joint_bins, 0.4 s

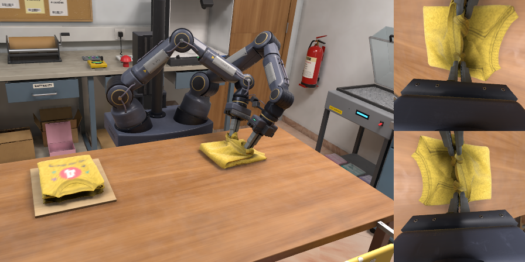R joints -75 67 -18 72 -25 72 66, 370 185 56, 39 -39 -83, 4 -90 44, 4. L joints 29 38 32 90 -14 64 -171, 480 191 54, -12 -44 -89, -5 90 -44, 6. Torso joints 502. Base. Camera 1470 -568 672, -80 43 -42, 44 90 7

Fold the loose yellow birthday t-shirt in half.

128 133 128 121 128 135 126 13 133 129 130 128 130 127 123 12 128 128 128 128
